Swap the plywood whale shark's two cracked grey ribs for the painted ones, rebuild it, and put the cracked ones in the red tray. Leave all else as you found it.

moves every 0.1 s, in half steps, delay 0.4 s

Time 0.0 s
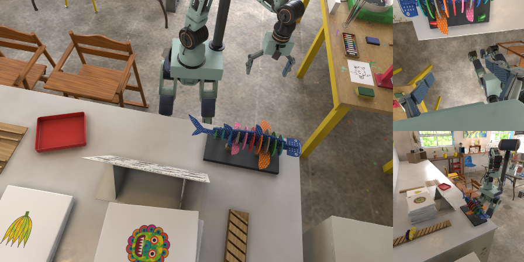C557 R587703457499600500400499499138e524629518

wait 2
R500502500e500494500
Re500486500
Re501478498
Re501472498
Re503468499
Re504466497
Re504464497
Re505462496
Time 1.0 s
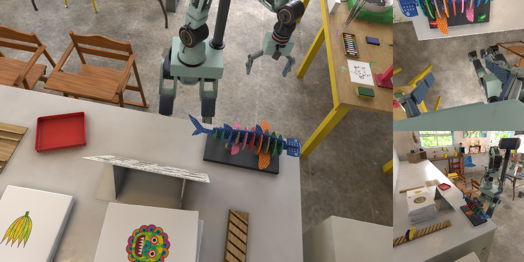C557 R587703457499600500400499499138e525626518

Re505460496
Re505462496
Re507462495
Re507466495
Re506470494
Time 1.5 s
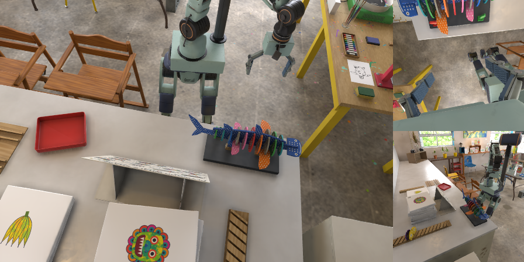C557 R587703457499600500400499499138e526617517

Re505476496
R500498500e504480497
Re504486497
hold
hold
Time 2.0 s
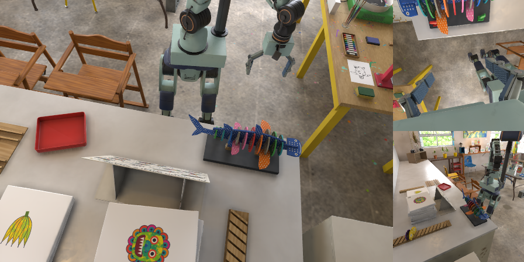C557 R586703457499600500400499499138e527607515

hold
B500501499
B501505498
B502511496
B503517493
B504522491
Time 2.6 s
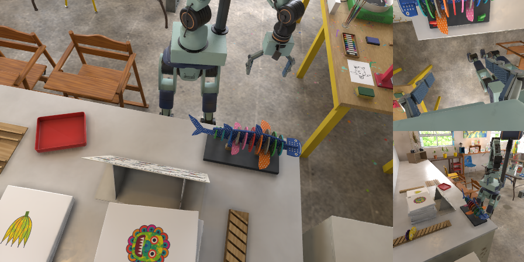C557 R587703457499600500400499499138e528604515

B505525490
B505528489
B506532487
B507534486
B507535486
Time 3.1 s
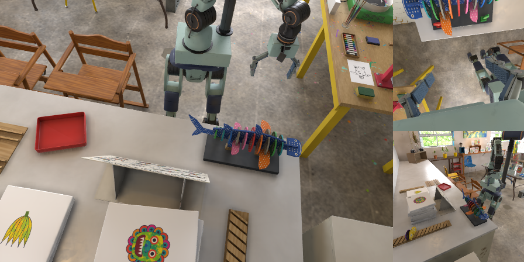C557 R592703454500600500400500501138e535604513

B507535485
B506535485
B506534486
B506531487
B506528488
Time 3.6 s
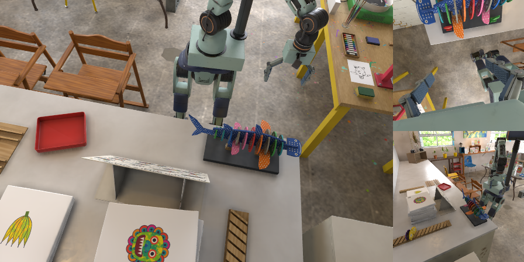C557 R605703447500600500400500506138e551604509

B505526490
B504522492
B503517493
B502512495
B501506497
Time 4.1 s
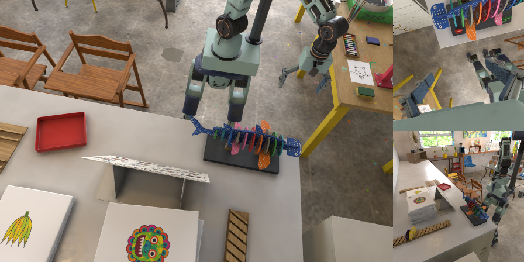C557 R618703438499600500401499512138e568604503

hold
hold
hold
hold
R490508492
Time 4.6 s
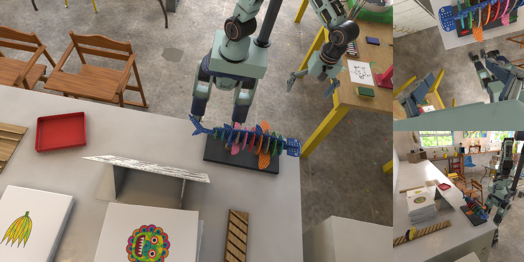C557 R625703434499600500401499514138e575604500

R476516482500500500460
R454530468500500500460
R432542458500500500460
R415548455498502499460
R403550460497502501460
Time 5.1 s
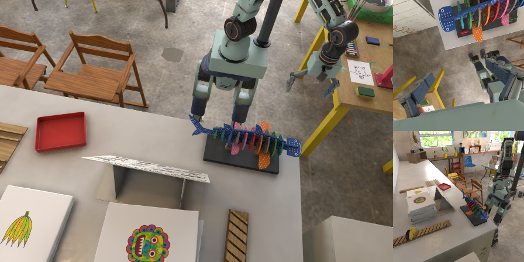C557 R624703434499600500401499514138e575604500

R396546473497502501460
R393544480497502501460
R387538486495502502467
R388532491
R398524494
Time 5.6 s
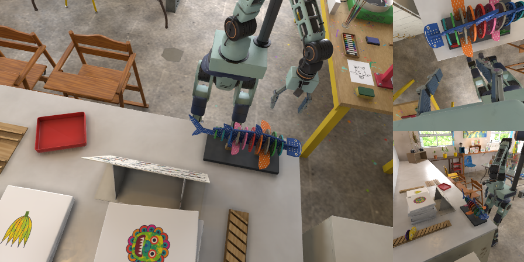C557 R604715424500600500401500515092e574605496

R411518496499502502500
R437512497
R462506499
R484502500
hold
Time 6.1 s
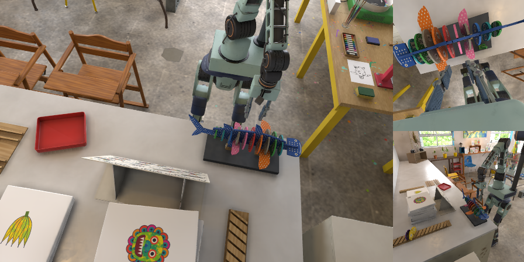C557 R572725421500600498401500516044e568605494

hold
R502514501
R502534501
R502554501
R500564500499498502500
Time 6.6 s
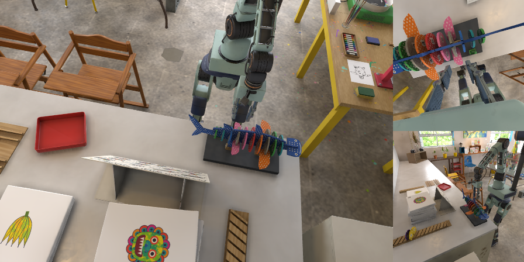C557 R565726421500600497401500516044e567605493

R500554500
R500534500
R500516500
R500508500
hold
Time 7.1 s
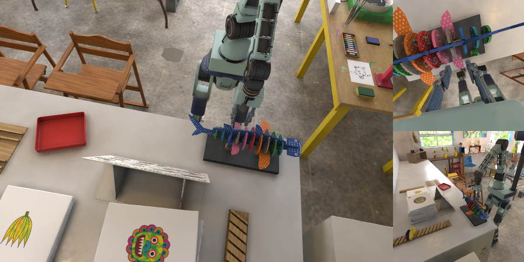C557 R565737421499600497401499516044e569607486

hold
R500498500500500500474
hold
R500500500
hold
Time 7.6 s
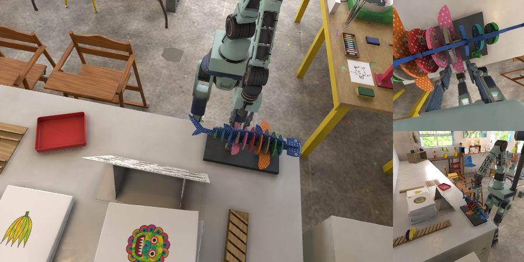C557 R565742421499600497401499516044e569608483

hold
hold
hold
hold
R500500512
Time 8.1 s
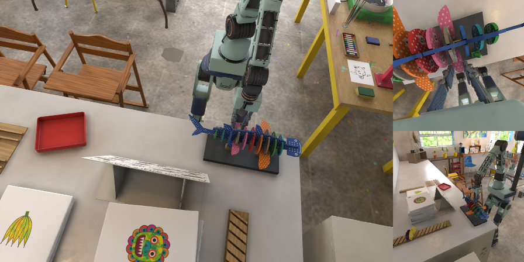C557 R565742421499600497401499516029e569608483

R504500523
R506500531
R504500534
R504498539
R500494546
R487488545
R467484539
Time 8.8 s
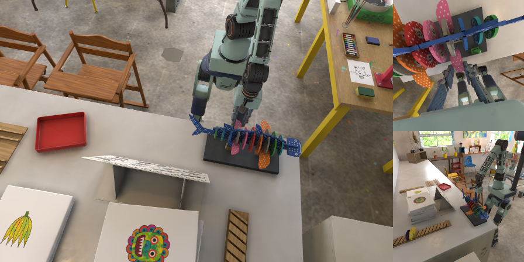C557 R566742425499600497401499516029e569607486

R439484519
R416492499503500499500
R404512493
R396534493
R397548496501500503500
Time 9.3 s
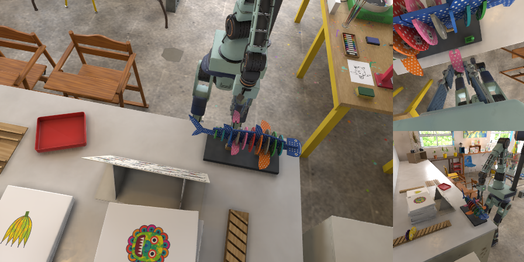C557 R563740437499600496401499516029e566604497

R398558499
R402558499
R402560499e454536427
R405558498502500501500e446542432
R413554496e440542447
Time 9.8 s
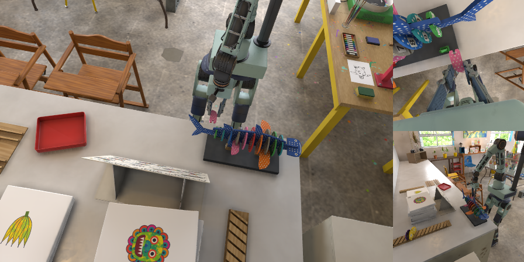C557 R537745437500600498401500515029e560606487

R433550497e447538459
R455544498
R480532498
R494522499
R500512500
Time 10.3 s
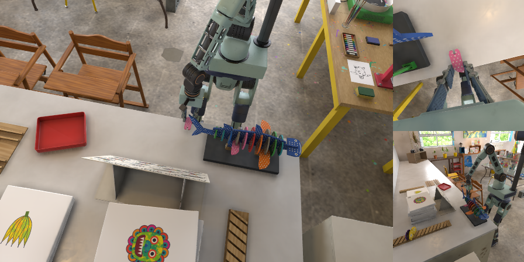C557 R512761436500600500401500516029e545617469

hold
hold
R500500500500500500513
hold
hold
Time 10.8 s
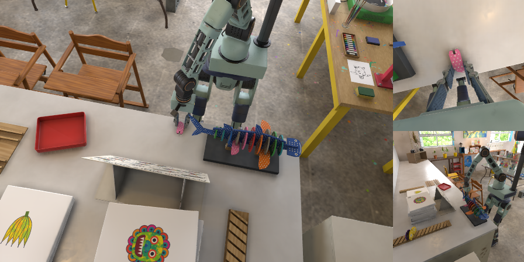C557 R505769436500600500401500516029e538622464

hold
R503498499
R503486499
R504470500
R521450500
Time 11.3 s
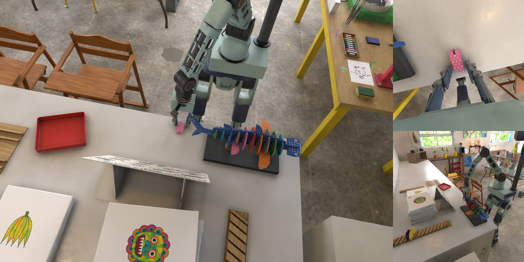C557 R505769436500600500401500516042e539622464

R544436499
R576440499
R601454499500500500514
R613466494498500499500
R616470489
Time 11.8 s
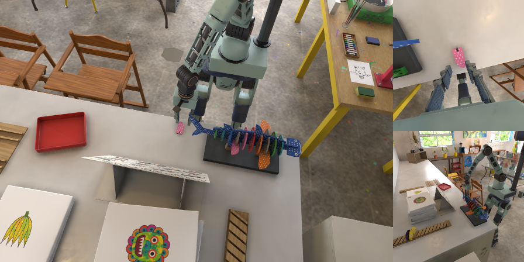C557 R509761436500600499401500516042e543618468

R617474487
R616476484
R615474481498500499500
R615472479
R613468478
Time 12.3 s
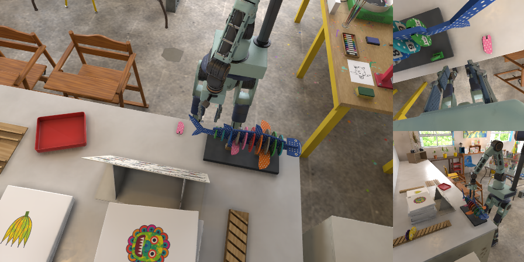C557 R537749434499600498401499516056e560609481

R613462478499500497500
R608454475
R604450473
R590452474498500499500
R576456478
